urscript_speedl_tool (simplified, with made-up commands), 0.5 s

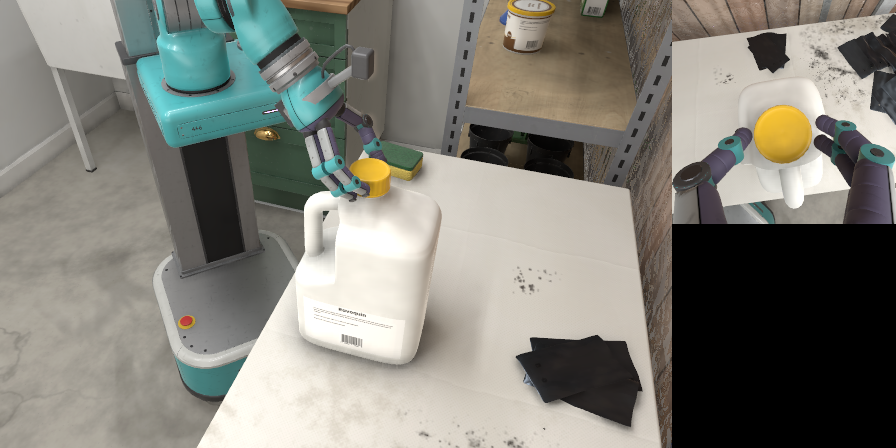R 33 338 476, 58 77 -27, -42 0 -91, 52, tips 0 -34 122, 10 33 123, -10 32 123. Camera 606, 0 66 75, 100 0 0

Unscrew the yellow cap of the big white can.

speedl(in_tool([0.001, -0.007, 0.004, -0.93, -0.01, 1.13]), a=5)
rq_move(118)
set_thumb([0.000, 0.000, 0.000])
set_index([0.000, 0.000, 0.000])
set_middle([0.000, 0.000, 0.000])
